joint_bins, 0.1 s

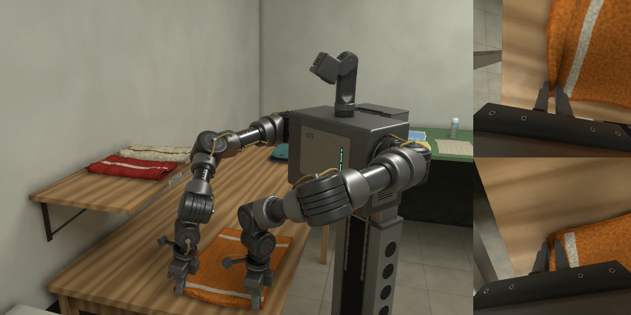R joints 91 -7 -125 58 -68 11 28, 612 -86 16, 7 -18 -98, -78 -62 6, 11. L joints 94 13 -119 104 -59 -2 129, 463 98 15, -1 -6 -100, -77 -63 5, 13. Torso joints 715. Base. Camera 1026 894 765, -51 -80 -31, -84 54 -2

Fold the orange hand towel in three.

129 129 129 130 128 127 129 18 128 127 128 128 128 128 129 19 128 128 128 128
